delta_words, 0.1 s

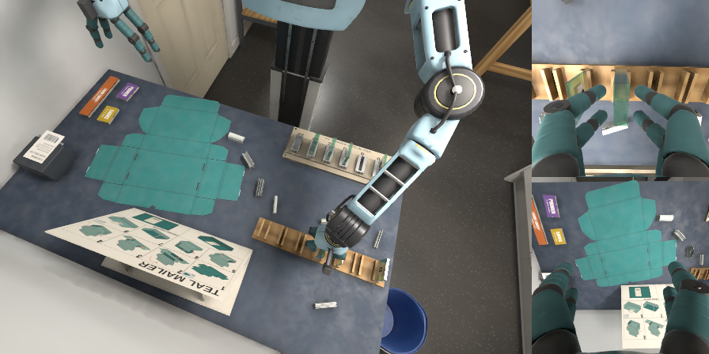R -324 420 550, 0 100 0, 94 0 -35, 112, tips 19 -66 131, 19 66 131, -19 66 131, -19 -66 131. L 179 746 141, 0 100 0, -94 0 34, 33, tips 19 25 131, 19 -25 131, -19 -25 131, -19 25 131. Base. Camera 830, 2 90 43, 100 -2 0

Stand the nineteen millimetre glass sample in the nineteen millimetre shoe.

R right 0i500500500m500500500r500500500 L down 7 away 1 tipaway 0 open 1t500500500i500500500m500500500r500500500 B500500500
